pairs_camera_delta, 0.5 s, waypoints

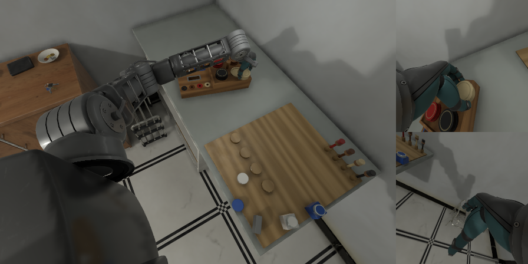R 342 646 322, 0 44 90, 95 -28 14, 96, tips 15 -12 123, 21 106 124, 4 106 125, -13 107 122. L 212 -275 812, -1 44 90, -64 69 -35, 51, tips 15 -14 124, 24 -80 125, 6 -80 125, -10 -43 55. Base. Head 72 64. Camera 1501, 0 -44 -90

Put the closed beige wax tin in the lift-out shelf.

R: position x=+0 y=+0 z=+0 thumb thumb_x=+0 thumb_y=+0 thumb_z=+0 index index_x=+0 index_y=+0 index_z=+0 middle middle_x=+0 middle_y=+0 middle_z=+0 ring ring_x=+0 ring_y=+0 ring_z=+0 | L: position x=-14 y=-46 z=+55 rotation rx=+0.5 ry=-3.3 rz=-6.9 grip=-14 thumb thumb_x=+2 thumb_y=-24 thumb_z=-4 index index_x=-1 index_y=+12 index_z=-1 middle middle_x=+0 middle_y=+12 middle_z=-2 ring ring_x=+0 ring_y=+0 ring_z=+0 | base forward=+0 left=+0 turn_left=+0.0 | head pan=-0.1 tilt=+0.0
